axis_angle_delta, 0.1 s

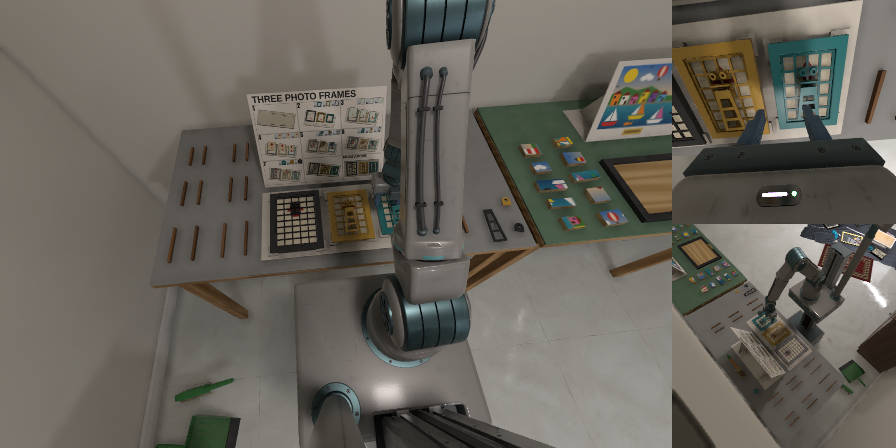R 422 -57 88, 0 0 -100, -1 -100 0, 54. Base. Head -6 62. Camera -12 144 797, 47 -5 -88, -10 -99 0

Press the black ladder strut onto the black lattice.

position: -0.6 -6.5 0.1; rotation: -0.86 -0.05 -0.51 0.1
base: 0.0 0.0 0.0
